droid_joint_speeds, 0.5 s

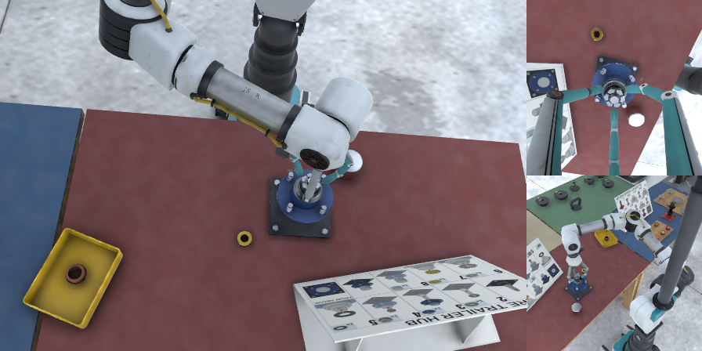R joints 111 6 -98 80 -73 86 80, 492 142 151, -1 0 -100, -99 13 1, 50, tips 0 -31 199, 27 16 200, -27 16 199. Torso joints 286. Base. Camera 942 42 1116, -42 0 -91, -19 98 9

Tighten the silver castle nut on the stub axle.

[-0.10, 0.00, 0.13, -0.01, -0.12, 0.10, -2.01, 0.71, 0.000, 0.000, 0.000, 0.000, 0.000, 0.000, 0.000, 0.000, 0.000, 0.001, 0.000, 0.000, 0.000]
